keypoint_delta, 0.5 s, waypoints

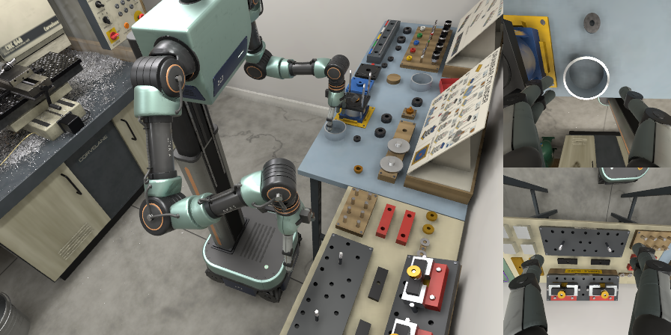R 2 769 433, 12 99 -2, 39 -2 92, 126, tips 0 -75 146, 12 74 147, -12 74 147. L 198 941 1063, 0 100 0, -51 0 -86, 97, tips 0 58 146, 12 -57 147, -12 -57 147. Base. Camera 1866, -11 74 66, 99 15 0

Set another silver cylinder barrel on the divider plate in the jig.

R500500500 L501549501498501495503501503t500500500i500500500m500500500 B500500500
